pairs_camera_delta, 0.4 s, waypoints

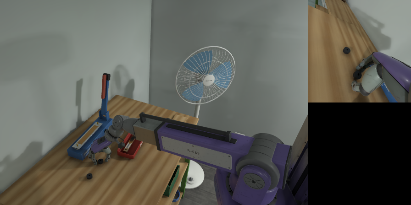R -255 277 1085, -4 83 56, -97 11 -22, 36, tips 15 21 122, 23 72 123, 6 72 123, -9 32 79, -18 32 70. Base. Camera 860, 4 -83 -56

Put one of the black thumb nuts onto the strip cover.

position x=+0 y=+0 z=+0 rotation rx=+0.0 ry=-0.2 rz=-0.2 grip=-7 thumb thumb_x=+0 thumb_y=+5 thumb_z=+0 index index_x=+0 index_y=-5 index_z=+0 middle middle_x=+1 middle_y=-5 middle_z=+0 ring ring_x=+0 ring_y=+0 ring_z=-1 little little_x=+0 little_y=+0 little_z=+1 | base forward=+0 left=+0 turn_left=+0.0
